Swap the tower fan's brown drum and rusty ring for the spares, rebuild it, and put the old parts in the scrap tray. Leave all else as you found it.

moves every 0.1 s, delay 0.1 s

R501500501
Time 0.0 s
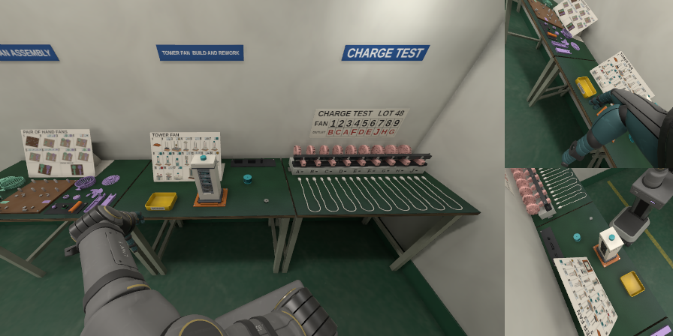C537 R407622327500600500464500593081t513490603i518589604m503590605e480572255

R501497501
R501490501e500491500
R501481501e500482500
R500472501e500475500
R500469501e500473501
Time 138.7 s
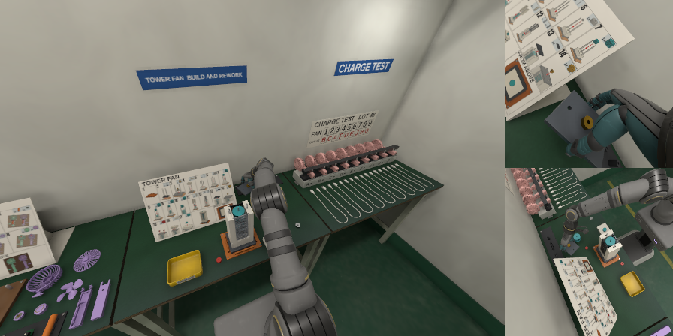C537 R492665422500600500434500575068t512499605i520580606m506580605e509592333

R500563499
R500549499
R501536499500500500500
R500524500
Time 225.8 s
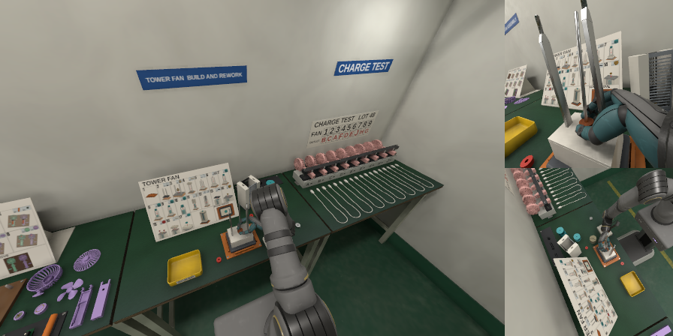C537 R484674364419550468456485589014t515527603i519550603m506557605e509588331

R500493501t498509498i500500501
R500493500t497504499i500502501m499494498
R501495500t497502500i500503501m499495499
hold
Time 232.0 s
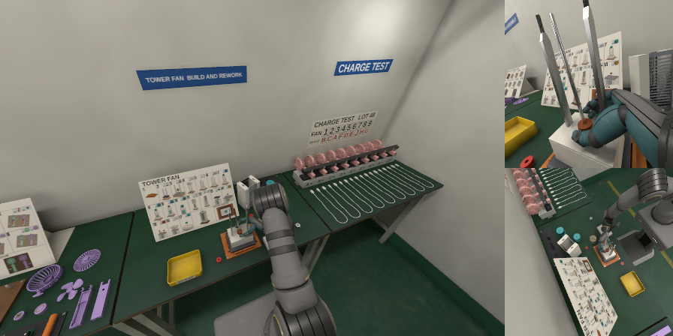C537 R483674364419550469457485589034t515517604i520563605m505563606e510587331

Rt498504500i500495500m500494500
R500500500
Rt498504500i500495500m500494500e496502500
Rt499504500i500495500m500494499
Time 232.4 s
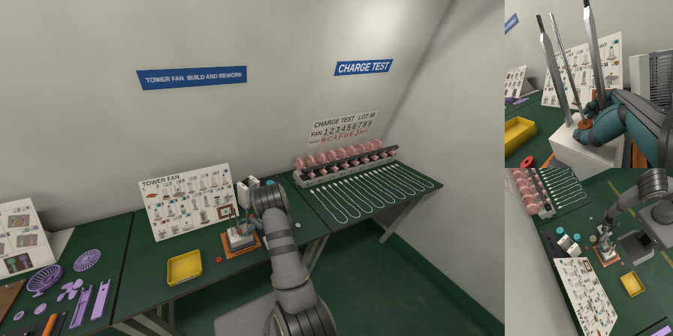C537 R483674364419550469457485589027t514520604i520559605m506560606e510587331

hold
Ri499499500
Rt500509498i499497499m499494498
Rt500515496i499493498m499491497
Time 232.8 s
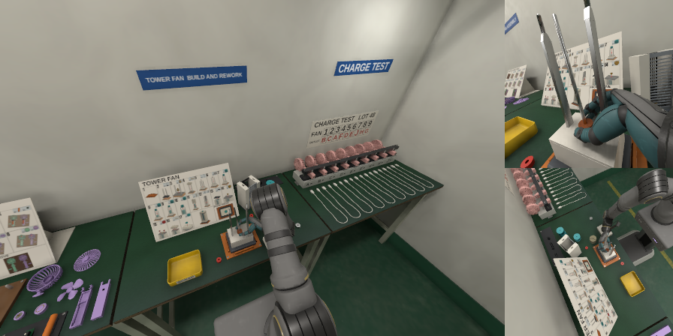C537 R483674364419550469457484589019t514524604i520554605m506557605e509588331

Rt501515495m499490497
Rt500512496i500495499m499489497
R500501501m499489496
Rt499510497m499490497
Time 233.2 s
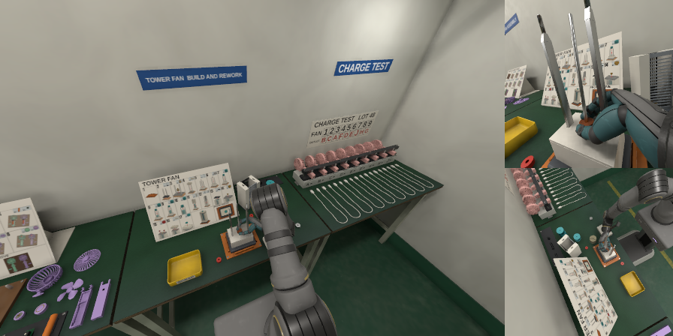C537 R483674364419550469457484589013t514527603i519548604m506557606e509588331

Rt499508498i499500500m499491497
Rt499506498i500501500m499492497
R500500501t498504499i500503501m499493498
R500498501t498502500m499494499
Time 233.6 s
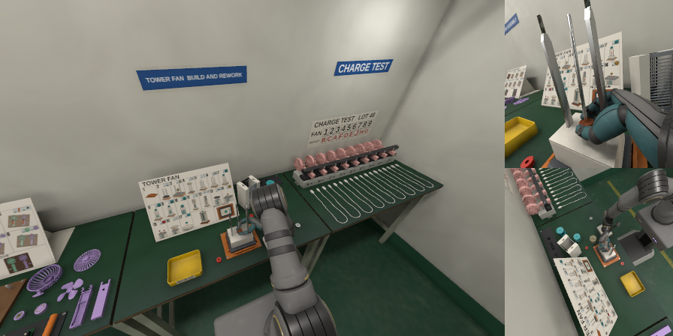C537 R483674364419550469457484589014t514526604i519549604m506556605e509588331

R501495500t498502500
R501493500i500502500m500495498
R501493500t499502499m500497498
R500495501
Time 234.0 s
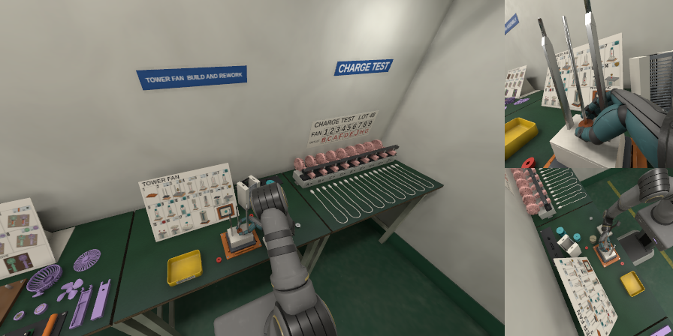C537 R483672364419550469457485589017t513524605i519552604m505555605e509586330

R500497501t500501499i501502500m500498499
Rt500504499i500501500
Rt500506499i500499500m500496499
Rt500507499
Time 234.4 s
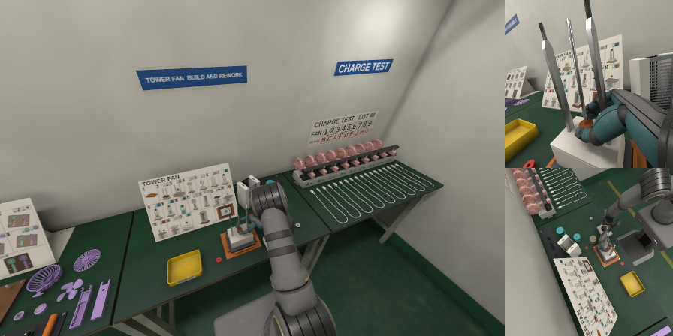C537 R483671364419550469457485589018t513523604i520553604m505555605e509586330

Ri500498500m500495499
hold
Rt500505499
Rt500503499m500495498
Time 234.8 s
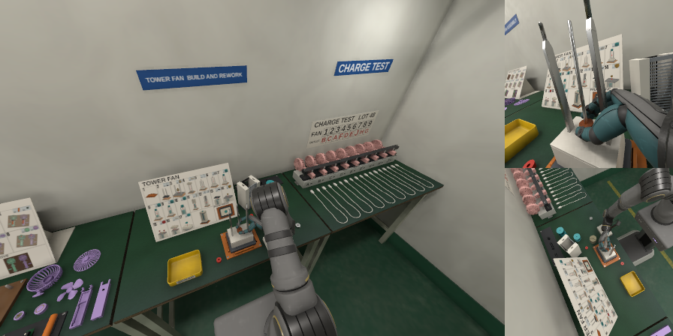C537 R483671364419550469457485589016t513525604i520551604m505556606e509586330

Rt500502499i500501500m500496498
R500498500
R500492500
R500484500t500504499m500497499
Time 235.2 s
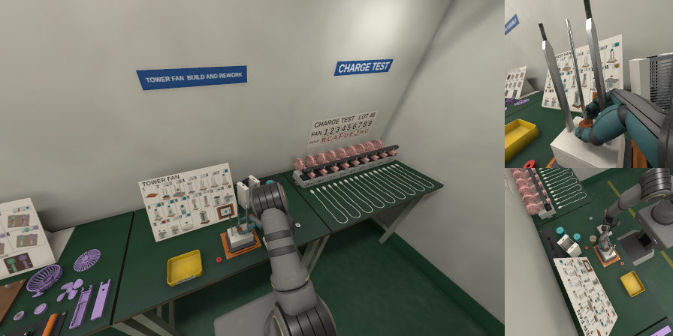C537 R483671364419550469457485589017t513523604i520552604m506555605e509585330

R500478501t500506499m500496499
R500476501t500507499i500499500
R500476501
R500475501501500501500t500505499m500495498
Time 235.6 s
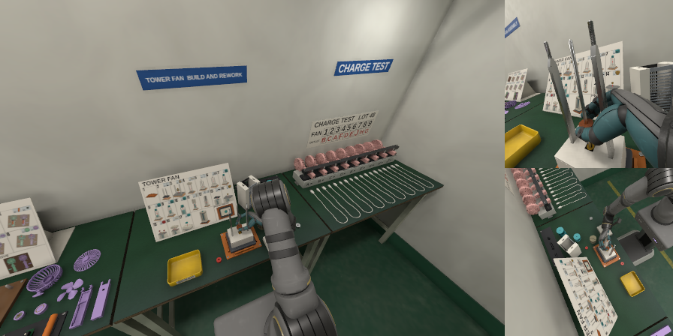C537 R483663364419550469457485589016t513525604i520551604m506556606e509579325

R501475501t500504499
R501475501t500502499i500501500m500496498
R500475501m499496499
R500475501
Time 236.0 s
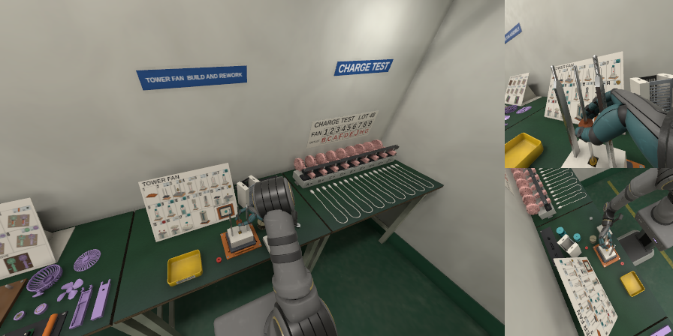C537 R483654365419550470457484589017t513523604i520552604m506555605e510573321

R500476501t500504499
R500476500501499501500t500506499
R500478501i500499500
R500480501m500496498
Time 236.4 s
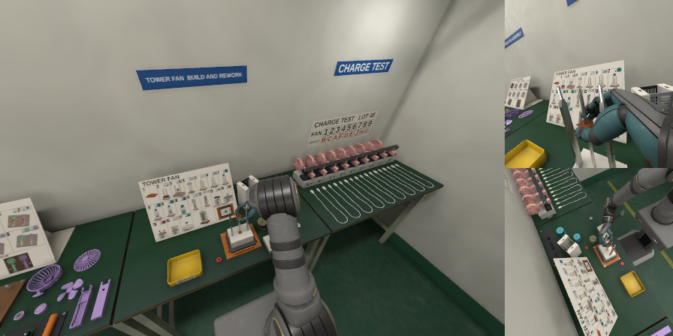C537 R483646365419550470456483588017t513524604i520552604m505555606e512567316

R500486501500500500500t499504499
hold
R500497500t499503499i500501500
Rm500496499
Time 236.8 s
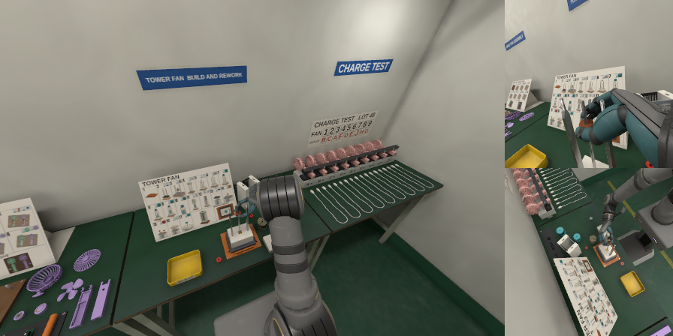C537 R483643365419550470457483588017t513524604i520551604m505555605e512565313

hold
Rt500505499
Ri500499500
Rm500495498
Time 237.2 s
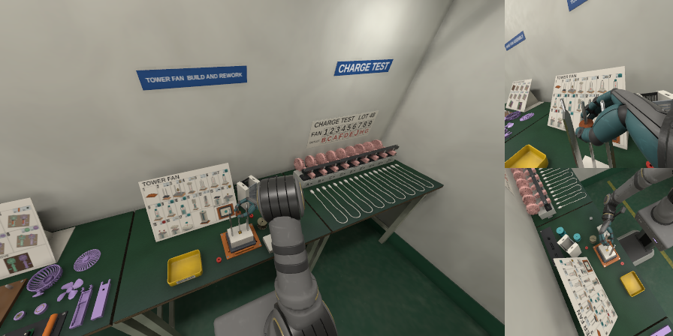C537 R483643365419550470456483588017t513524604i520552604m505555606e512565313

hold
hold
R501492500
R501484500t500504500i500501501m500496499
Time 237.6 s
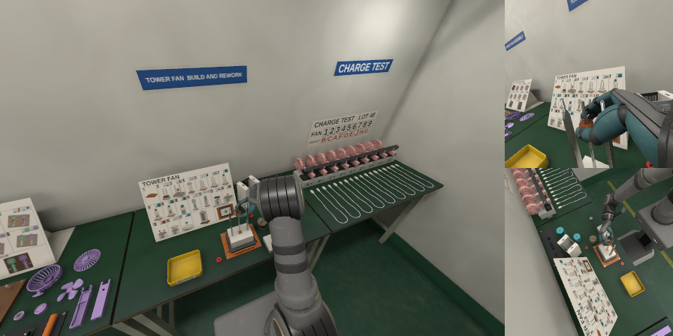C537 R483642365419550470456483588016t513524604i520551604m505555605e512565313

R500476500e501489483
R500473501t500504499i500501500
R500471501t500503499
R501471501
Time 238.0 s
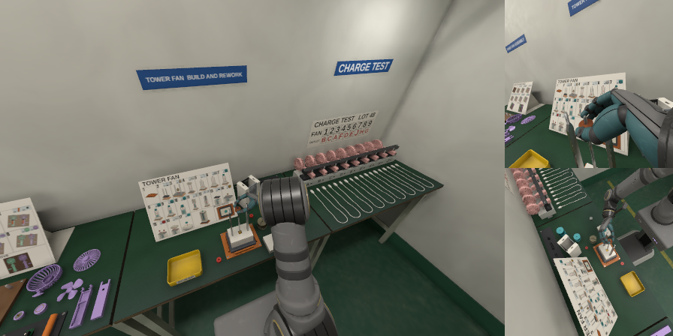C537 R483634365419550470456483588017t513524605i520552605m505555606e513562308

R502473501
R506475504500501500500
R517480512500503500500
R530486521499505500500
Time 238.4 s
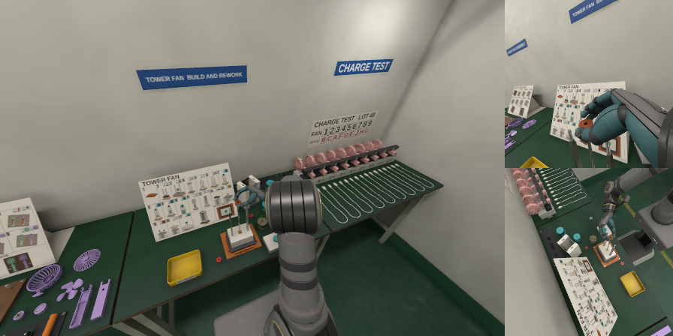C537 R485624366418550471458483589018t513523604i520552605m505555606e516558302

R536501525499506500500
R535518525499507500500
R530538521499506500500
R526553518500505500500
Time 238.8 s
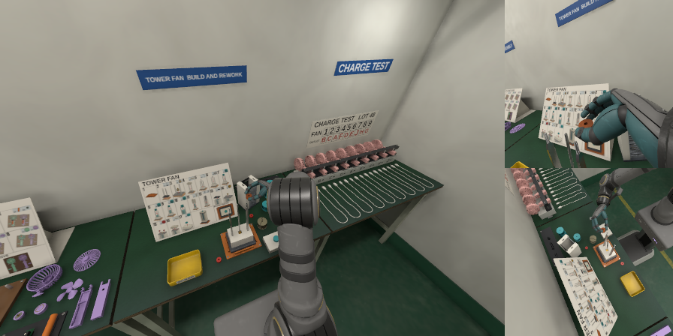C537 R495627374417550476463484592018t513523604i520552605m505555606e517560307

R522562515500504500500e501539546
R519565513500504500500e503543544
R518566512499504500500e506546540
R518566512t500504499e510548535
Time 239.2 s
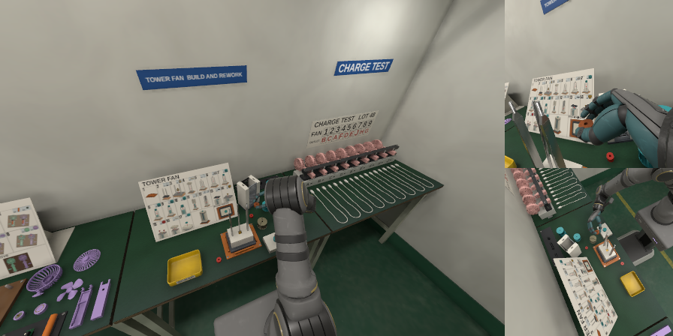C537 R504651380416549480468484593018t513523604i520552605m505555606e518577326

R518565512500504499500t500505499i500499500e513551531
R518563512500504499500
R514553509t500506499
R510540506t500505499
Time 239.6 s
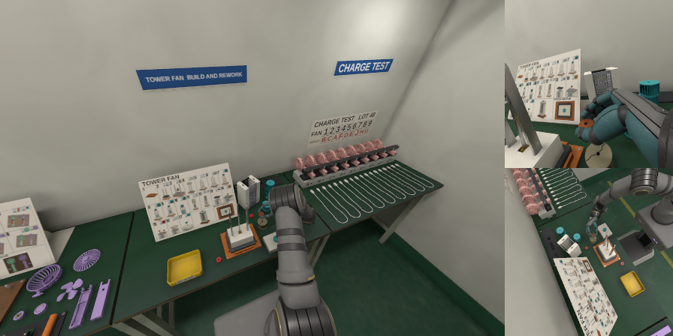C537 R510672384415550482471485595017t513524604i520552605m505555606e523594335

R505523503t499503499
R502511502500501500500i500501500
R500504501t500502500m500497499
hold
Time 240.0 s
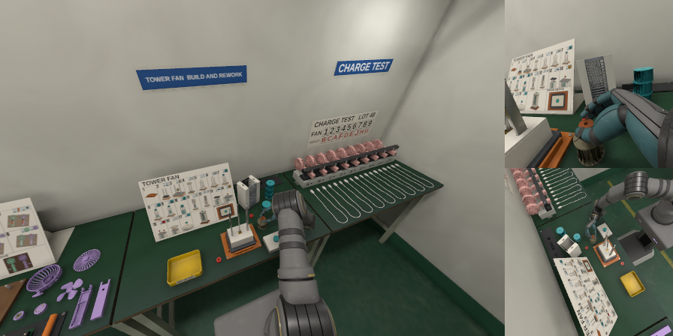C537 R511679385415549483472485595017t512523604i520552605m505555606e525599337

R500500500t500504499m500496499
hold
hold
R500502500503500500500t500502500m500497499
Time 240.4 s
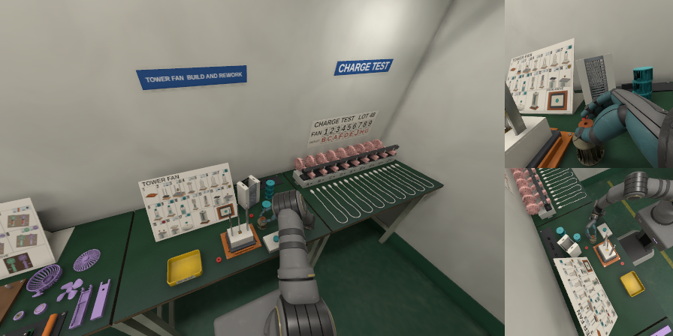C537 R511679385415550483473485595018t513523604i520552605m505555606e525600337

R500505500506500500500t500504499i500499500m500496498
R500508500506500500500
R501508500504500500500
R500506500502500500500
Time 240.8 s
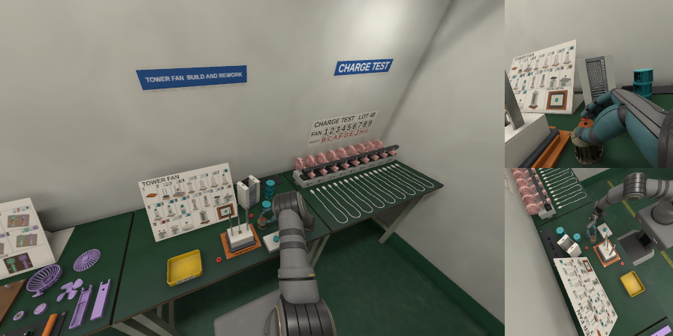C537 R511681385415550486472479594017t513523604i520552605m505555605e526601337

hold
hold
hold
Rt500503499m500497499
Rt500501500m500499500
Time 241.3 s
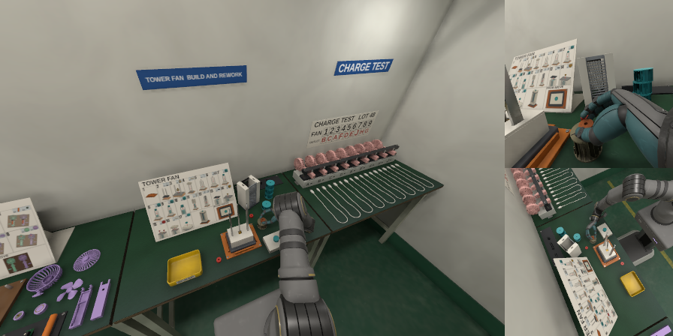C537 R511682385415551487472478594017t513523604i520551605m505555605e526602338

Rt500499500i500501500m500501500
Rt500499500i500502500m500501500
Rt500498500i500503500m500502500
Rt500497500i500503500m500503500
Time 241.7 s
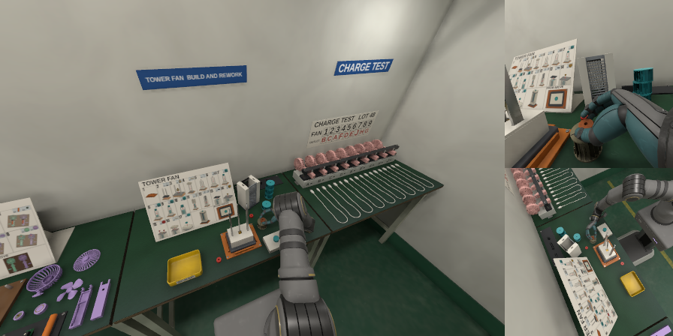C537 R511682385415551487472478594020t513522604i520553605m506557606e526602338

Rt500494500i500507500m500505500
Rt500493500
Rt499494500i500505500
Rt499495500
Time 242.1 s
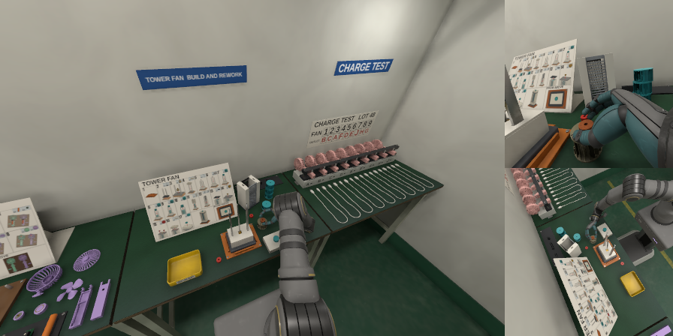C537 R511682385415551487472478594030t514517604i520559605m506561606e526602338

hold
Rt498497500
Ri500501501
hold
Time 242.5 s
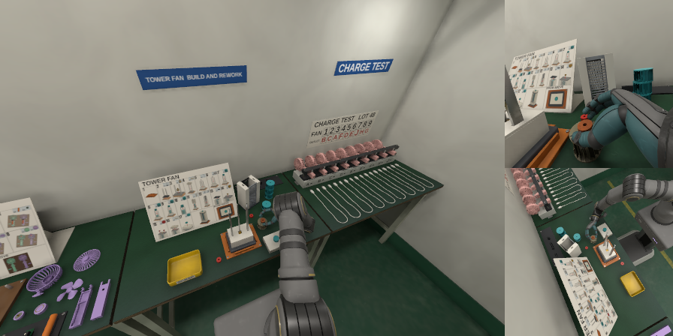C537 R511682385415551487472478594034t514515604i520562605m506561606e526602338

hold
R509491501t497497501i500501500m500502500
R517483503
R527477503500501500500t498499501
R533479503500502500500t501502500
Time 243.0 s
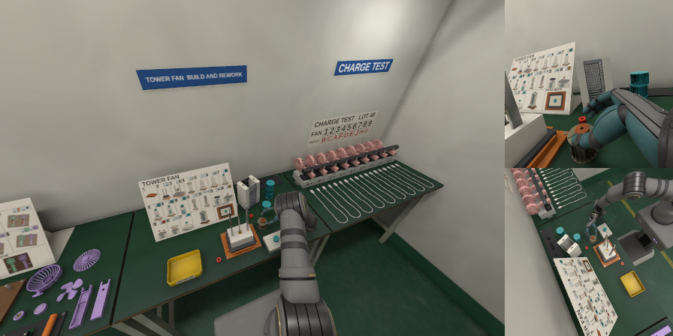C537 R514678385415551487472478594038t511512605i520563606m506563606e527601337

R542490500499504500500t501503500e517502499
R549502499498507500500
R556512497498508500500
R559515496498509500500
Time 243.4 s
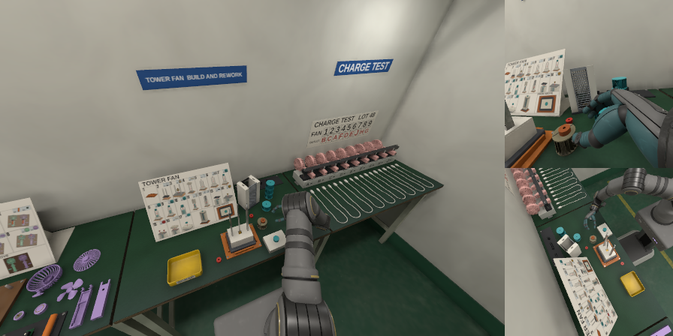C537 R532676385414551492479480596035t512515605i520563606m506563606e535602337

R561516495498509500500
R561516495497510500500
R560516496497510500500e534527491
R557515496498509500500e532528489
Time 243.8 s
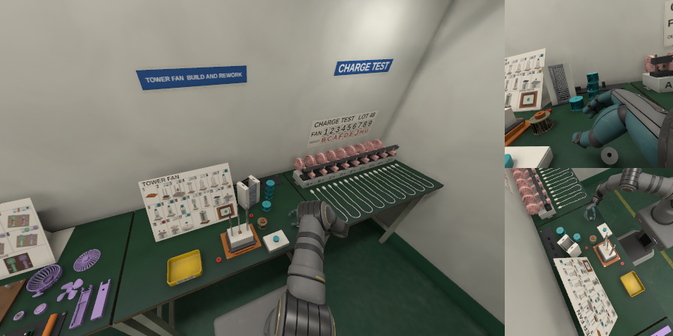C537 R550681384414550499488483598035t512515605i520563606m506563606e545608335

R547512496498508500500
R534509497499506500500
R520505499499504500500
R509503500
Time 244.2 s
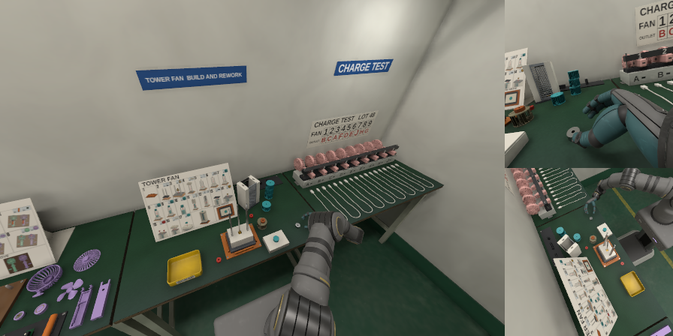C537 R566686383414550505497485599035t512515605i520563606m506563606e555617331

hold
R501500500
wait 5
R499500500
hold
hold
R491504500
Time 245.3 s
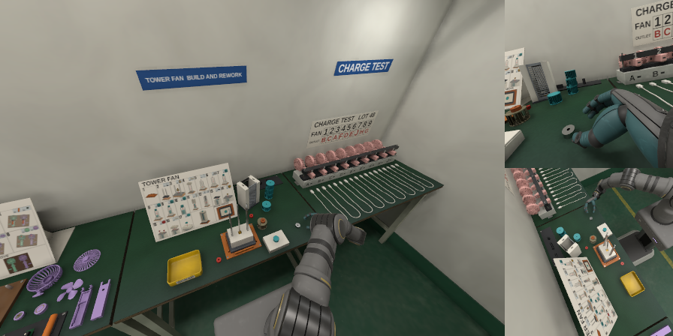C537 R568686383414550506498485599035t512515605i520563606m506563606e556618331

R483508500
R479510500
R482509500
R485507501
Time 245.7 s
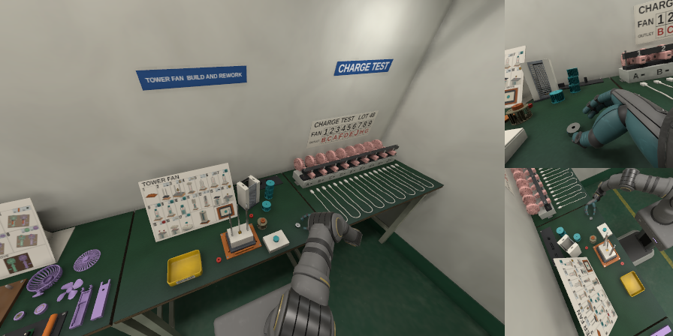C537 R562689383414550506498485599035t512515605i520563606m506563606e554617332

R488506501
R489506501
R490506501
R493504500
